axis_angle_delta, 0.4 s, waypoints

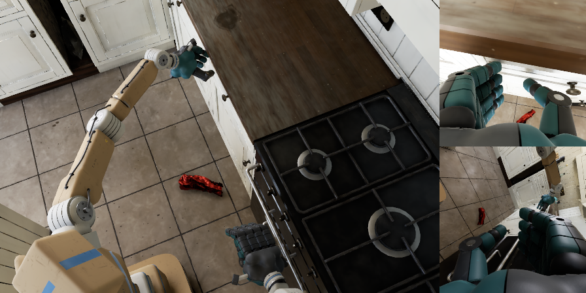R 507 38 894, -14 88 -45, 37 47 80, 26, tips 0 -28 180, 43 24 184, 14 24 184, -14 24 184, -43 24 184. L 663 780 800, 71 9 -70, 19 -98 6, 45, tips 0 37 180, 43 -34 184, 14 -34 184, -14 -34 184, -43 -34 184. Camera 383 -204 2164, 13 41 -90, 92 -38 -4

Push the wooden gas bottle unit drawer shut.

right position: -0.2 0.0 0.1; gripper: 2.6; thumb: 0.0 0.0 0.0; index: 0.0 0.0 0.0; middle: 0.0 0.0 0.0; ring: 0.0 0.0 0.0; little: 0.0 0.0 0.0
left position: 1.3 -0.1 0.1; rotation: 0.59 0.47 -0.66 0.3; gripper: 4.5; thumb: 0.0 0.0 0.0; index: 0.0 -0.4 0.1; middle: 0.0 0.0 0.0; ring: 0.0 0.0 0.0; little: 0.0 0.0 0.0
